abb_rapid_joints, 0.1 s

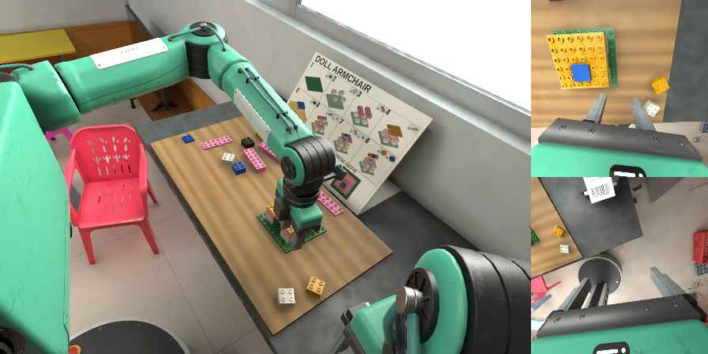R joints 114 69 -90 122 -71 104 -125, 443 -335 268, 0 0 -100, 0 -100 0, 110. L joints 96 17 -99 99 94 -82 79, 538 -15 96, 1 0 -100, -4 -100 0, 47. Torso joints 605. Base. Camera 288 -346 642, 34 64 -69, 92 -39 8
T_ROB_R: MoveAbsJ [114.1,68.9,-90.2,121.6,-70.6,104.1,-124.9], vmax, fine, tool0;
T_ROB_R: g_MoveTo 110.0;
T_ROB_L: MoveAbsJ [96.2,16.7,-98.7,98.8,94.2,-82.4,79.1], vmax, fine, tool0;
T_ROB_L: g_MoveTo 47.0;
Set_torso [604.6];
Set_base [0.0,0.0,0.0];

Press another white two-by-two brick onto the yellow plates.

T_ROB_R: MoveAbsJ [114.1,68.8,-90.2,121.7,-70.6,104.1,-124.8], vmax, fine, tool0;
T_ROB_L: MoveAbsJ [94.6,10.5,-98.4,97.5,92.9,-82.1,78.6], vmax, fine, tool0;
